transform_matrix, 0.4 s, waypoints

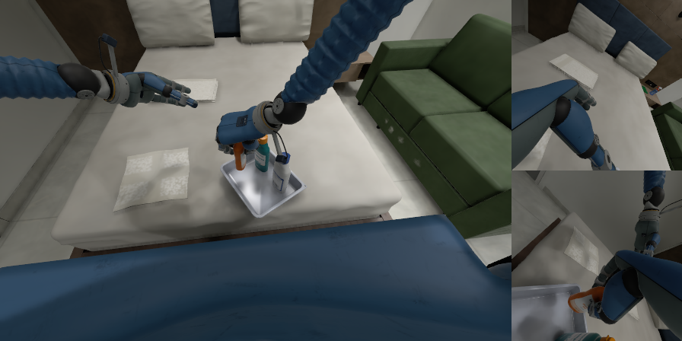R 588 -2 197, 37 -5 -93, 25 97 5, 33, tips 27 46 198, 36 104 200, 7 104 200, -22 98 194. L 766 173 319, 11 -85 -52, -90 -30 31, 154, tips 26 17 196, 37 -167 199, 7 -168 200, -22 -169 194. Camera 93 -6 735, 58 -7 -81, -12 -99 0
right matrix: -0.894 0.246 0.374 0.588 0.248 0.968 -0.045 -0.002 -0.373 0.052 -0.926 0.197; gripper: 0.033; thumb: 0.027 0.046 0.198; index: 0.036 0.104 0.200; middle: 0.007 0.104 0.200; ring: -0.022 0.098 0.194
left matrix: 0.419 -0.902 0.108 0.766 -0.431 -0.302 -0.850 0.173 0.799 0.309 -0.516 0.319; gripper: 0.154; thumb: 0.026 0.017 0.196; index: 0.037 -0.167 0.199; middle: 0.007 -0.168 0.200; ring: -0.022 -0.169 0.194

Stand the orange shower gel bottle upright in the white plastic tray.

right matrix: -0.898 0.243 0.367 0.585 0.244 0.969 -0.043 -0.002 -0.365 0.051 -0.929 0.193; gripper: 0.018; thumb: 0.027 0.072 0.191; index: 0.037 0.089 0.196; middle: 0.008 0.093 0.196
left matrix: 0.418 -0.902 0.108 0.766 -0.432 -0.302 -0.850 0.173 0.799 0.308 -0.516 0.320
